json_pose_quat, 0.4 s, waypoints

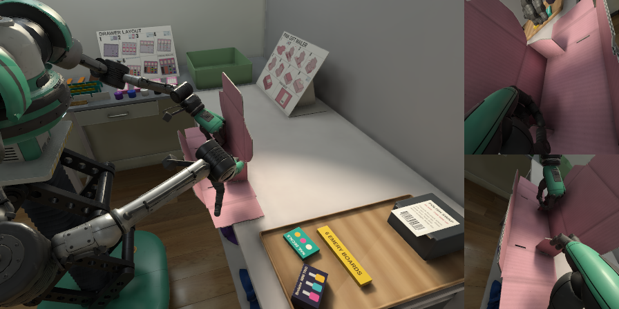R 464 -213 851, 3 3 -100, 38 92 4, 96, tips 15 -36 106, 21 130 107, 4 130 108, -13 131 105, -31 125 83. L 513 71 807, 23 7 -97, -57 82 -8, 0, tips 16 -36 105, 20 -50 107, 6 -46 61, -10 -43 55, -22 -42 50. Base. Camera 364 -720 1346, 20 78 -59, 96 -27 -3
{"right": {"position": [0.464, -0.213, 0.851], "rotation": [0.010, 0.193, 0.981, 0.019], "gripper": 0.096, "thumb": [0.015, -0.036, 0.106], "index": [0.021, 0.130, 0.107], "middle": [0.004, 0.130, 0.108], "ring": [-0.013, 0.131, 0.105], "little": [-0.031, 0.125, 0.083]}, "left": {"position": [0.513, 0.071, 0.807], "rotation": [0.122, -0.301, 0.946, -0.004], "gripper": 0.000, "thumb": [0.016, -0.036, 0.105], "index": [0.020, -0.050, 0.107], "middle": [0.006, -0.046, 0.061], "ring": [-0.010, -0.043, 0.055], "little": [-0.022, -0.042, 0.050]}, "base": [0.000, 0.000, 0.000]}

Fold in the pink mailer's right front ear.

{"right": {"position": [0.389, -0.219, 0.868], "rotation": [0.020, 0.316, 0.947, 0.048], "index": [0.021, 0.129, 0.107], "ring": [-0.012, 0.130, 0.104]}, "left": {"position": [0.511, 0.075, 0.784], "rotation": [0.107, -0.301, 0.947, 0.002], "thumb": [0.019, -0.055, 0.095], "index": [0.023, -0.034, 0.095], "middle": [0.007, -0.045, 0.063], "ring": [-0.011, -0.042, 0.056], "little": [-0.021, -0.040, 0.052]}, "base": [0.001, 0.000, 0.000]}
